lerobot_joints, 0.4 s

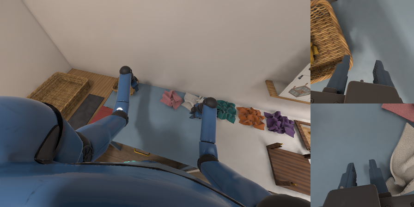R joints -3 15 91 12 -99 -92, 553 -142 859, 12 21 -97, 98 12 15, 26. L joints 15 32 74 5 -92 -47, 658 349 908, 26 -2 -96, -53 -84 -12, 45. Torso joints 696. Base. Camera 99 19 1610, 54 15 -83, 27 -96 0
{"right_j1.pos": -3.4, "right_j2.pos": 15.4, "right_j3.pos": 91.2, "right_j4.pos": 11.9, "right_j5.pos": -98.6, "right_j6.pos": -91.8, "right_grip.pos": 28, "left_j1.pos": 14.9, "left_j2.pos": 31.7, "left_j3.pos": 74.3, "left_j4.pos": 5.2, "left_j5.pos": -91.7, "left_j6.pos": -47.2, "left_grip.pos": 48, "t1.pos": 696.3, "forward.pos": 0.0, "left.pos": 0.0, "turn_left.pos": 0.0}

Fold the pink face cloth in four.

{"right_j1.pos": -6.5, "right_j2.pos": 17.0, "right_j3.pos": 89.0, "right_j4.pos": 10.8, "right_j5.pos": -96.6, "right_j6.pos": -82.0, "right_grip.pos": 28, "left_j1.pos": 12.2, "left_j2.pos": 31.2, "left_j3.pos": 75.0, "left_j4.pos": 9.4, "left_j5.pos": -94.8, "left_j6.pos": -57.9, "left_grip.pos": 48, "t1.pos": 696.3, "forward.pos": 0.0, "left.pos": -0.2, "turn_left.pos": 0.0}
